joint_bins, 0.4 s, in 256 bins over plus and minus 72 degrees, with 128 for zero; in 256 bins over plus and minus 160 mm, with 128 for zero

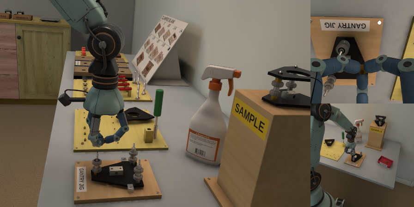R joints 21 14 113 7 43 -76, 389 -153 78, 1 1 -100, 63 77 1, 7, tips 0 -11 131, 10 5 132, -11 6 132. Torso joints 156. Base. Camera 204 -803 440, 41 84 -34, 91 -40 10

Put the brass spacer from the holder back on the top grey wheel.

136 127 130 131 128 118 0 128 128 128 128 128 128 128 128 128 128 128 128 128
